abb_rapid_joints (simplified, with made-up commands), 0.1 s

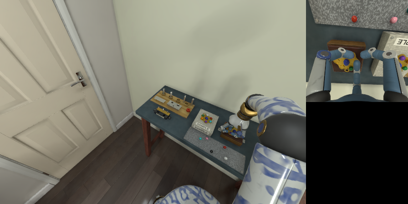R joints -15 33 -13 87 9 61 -66, 569 52 61, 0 1 -100, 41 91 1, 19, tips 0 -17 132, 15 9 132, -15 8 132. Torso joints 518. Base. Camera 6 202 647, 58 44 -69, 61 -79 0
MoveAbsJ [-14.8,33.3,-13.2,87.1,8.7,60.6,-66.3], v10, fine, tool0;
g_MoveTo 19.0;
Set_thumb [0.0,-17.4,132.0];
Set_index [15.2,8.8,132.5];
Set_middle [-15.3,8.4,132.2];
Set_torso [517.8];
Set_base [0.0,0.0,0.0];

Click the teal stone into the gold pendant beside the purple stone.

MoveAbsJ [-17.9,29.3,-11.2,93.2,6.6,58.4,-68.7], v300, fine, tool0;
g_MoveTo 21.8;
Set_thumb [0.0,-17.8,132.0];
Set_index [16.2,9.3,132.5];
Set_middle [-16.7,9.6,132.3];
Set_base [-0.1,0.0,0.0];
